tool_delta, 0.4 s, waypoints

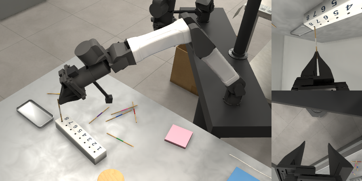R 185 778 1173, -4 100 0, 9 0 -100, 75. L -210 751 751, -85 49 -20, 25 5 -97, 3. Camera 885, 2 68 73, 100 -4 0

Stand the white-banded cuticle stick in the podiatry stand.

L503500502500500500497
